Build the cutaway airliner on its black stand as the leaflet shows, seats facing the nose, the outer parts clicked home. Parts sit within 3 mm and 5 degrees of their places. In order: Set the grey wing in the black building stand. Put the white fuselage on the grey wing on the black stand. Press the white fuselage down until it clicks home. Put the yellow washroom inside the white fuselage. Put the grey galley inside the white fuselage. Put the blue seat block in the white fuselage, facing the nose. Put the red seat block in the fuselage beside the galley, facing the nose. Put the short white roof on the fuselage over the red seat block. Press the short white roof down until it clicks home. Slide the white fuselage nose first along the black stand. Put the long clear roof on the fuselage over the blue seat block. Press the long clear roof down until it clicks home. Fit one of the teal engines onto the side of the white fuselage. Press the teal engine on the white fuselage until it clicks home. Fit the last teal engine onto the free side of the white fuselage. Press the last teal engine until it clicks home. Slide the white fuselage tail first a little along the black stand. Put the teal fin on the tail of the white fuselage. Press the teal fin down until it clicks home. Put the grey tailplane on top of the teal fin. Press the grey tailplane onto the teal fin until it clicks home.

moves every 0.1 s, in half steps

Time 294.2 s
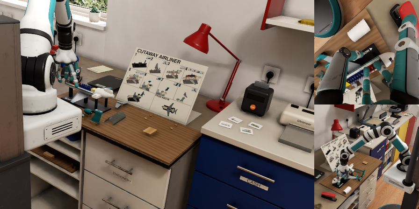C523 R408634610499600507552494585039t500473646i609465633m516522646r483522647l389464631e416510525

R441542445496502501500l498499498
R460554463488500500500i503499498
R479554480488500498500i504499496l499500499
R492544490494500499500
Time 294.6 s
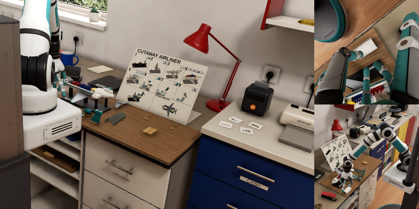C523 R398645602500600501553499585039t500473646i610464631m516522646r483522647l387463629e411513527

R499526496
R501510496
hold
hold
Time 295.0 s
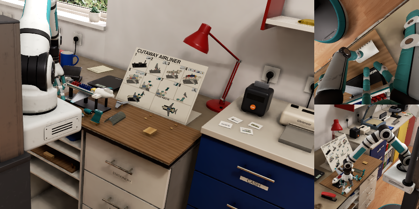C523 R398649602500600501553500585039t500473646i613463629m516522646r483522647l387464629e411514529

R500498498
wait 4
R500502498t500496500m503503500r498503500
R500508498t500492500m505506500r496506500
R500510498t500489500m507509500r494509500
R500508498t500490500m506509500r494509500
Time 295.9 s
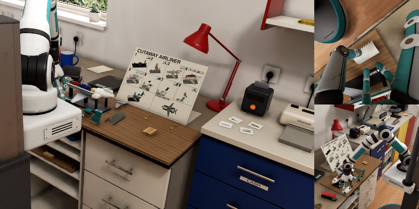C523 R398650602500600501553500585052t500466646i613463629m520527646r480527647l387464629e411515530

R500508498500500500500
R500512498
R500522498
R500532498
